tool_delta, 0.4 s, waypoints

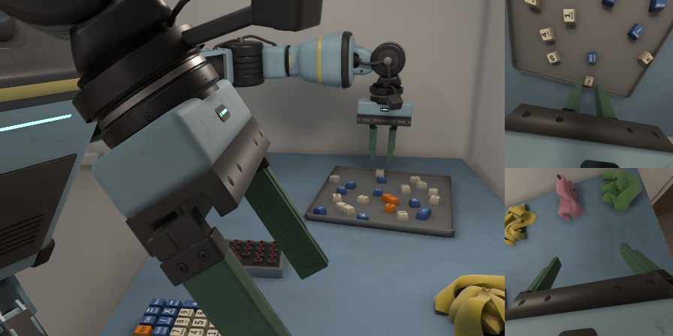R 25 153 261, 56 83 -9, -15 -1 -99, 110. L 281 315 1156, 0 100 -1, -97 0 25, 25. Base. Camera 363, 0 28 96, 100 -1 0

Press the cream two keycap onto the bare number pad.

R500500500 L500500502500500500500 B500500500
